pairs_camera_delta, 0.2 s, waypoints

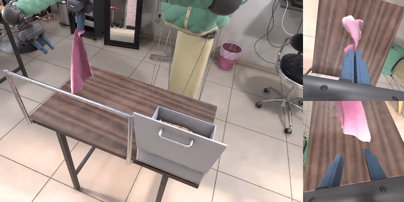R -509 -256 1083, 66 70 29, -35 62 -70, 40. L -296 -312 920, -22 66 71, 35 -63 69, 2. Camera 1653, 10 -72 -69

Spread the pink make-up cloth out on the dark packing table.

R: position x=+0 y=+0 z=+0 | L: position x=+0 y=+0 z=+0 grip=+2
